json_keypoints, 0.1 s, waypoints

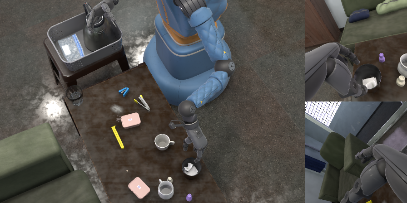R 516 74 399, 29 96 -4, 93 -29 -21, 96, tips 17 -13 122, 29 106 124, 6 107 125, -18 107 121. L 399 741 155, 29 11 -95, 34 -94 -1, 35, tips 17 -11 124, 27 -82 125, 6 -44 75, -13 -40 67. Camera 806 1321 1833, -19 -46 -87, -90 44 -4
{"right": {"points": [480.8, -40.7, 403.1, 461.5, 91.0, 411.2, 569.7, 57.2, 386.6], "thumb": [16.8, -12.7, 121.9], "index": [29.1, 105.9, 123.5], "middle": [5.6, 107.0, 124.6], "ring": [-18.0, 106.8, 121.1]}, "left": {"points": [364.2, 728.0, 268.6, 408.6, 715.2, 154.4, 389.7, 767.4, 154.7], "thumb": [16.6, -10.8, 123.7], "index": [26.7, -81.7, 125.4], "middle": [5.6, -44.0, 74.9], "ring": [-13.1, -40.1, 66.8]}}

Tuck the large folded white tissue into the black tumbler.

{"right": {"points": [480.9, -41.0, 402.9, 461.6, 90.6, 411.1, 569.9, 56.9, 386.5]}, "left": {"points": [346.7, 689.0, 291.3, 392.6, 672.8, 177.5, 371.8, 730.0, 177.2], "thumb": [16.6, -6.8, 123.6], "index": [27.0, -84.9, 125.3], "middle": [5.6, -44.0, 74.7], "ring": [-13.3, -40.1, 66.9]}}
